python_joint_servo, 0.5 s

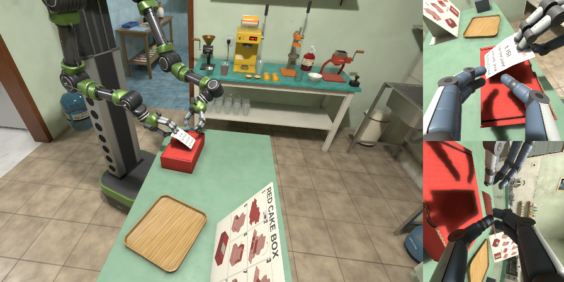R joints -1 -22 114 8 -59 -15, 512 -171 933, 93 23 -27, 26 7 96, 0, tips 0 -6 144, 12 4 146, -12 5 145. L joints -14 23 65 52 -106 0, 564 -94 925, 19 -80 -57, -97 -8 -22, 25, tips 0 22 145, 12 -21 147, -12 -21 147. Torso joints 705. Base. Camera 1025 -855 1534, -34 72 -61, 89 45 4
right.servo_j([-0.019, -0.378, 1.995, 0.139, -1.035, -0.258])
right.gripper.move(0.000)
right.move_thumb(0.000, -0.006, 0.144)
right.move_index(0.012, 0.004, 0.146)
right.move_middle(-0.012, 0.005, 0.145)
left.servo_j([-0.251, 0.408, 1.128, 0.912, -1.852, -0.005])
left.gripper.move(0.025)
left.move_thumb(0.000, 0.022, 0.145)
left.move_index(0.012, -0.021, 0.147)
left.move_middle(-0.012, -0.021, 0.147)
torso.move(0.705)
base.move(0.000, 0.000, 0.000)

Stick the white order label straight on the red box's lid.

right.servo_j([-0.035, -0.302, 1.958, 0.083, -1.270, -0.215])
right.move_thumb(0.000, 0.018, 0.129)
right.move_index(0.012, -0.022, 0.129)
right.move_middle(-0.012, -0.017, 0.132)
left.servo_j([-0.286, 0.425, 1.092, 0.906, -1.812, -0.002])
left.gripper.move(0.026)
left.move_index(0.012, -0.021, 0.146)
left.move_middle(-0.012, -0.021, 0.146)
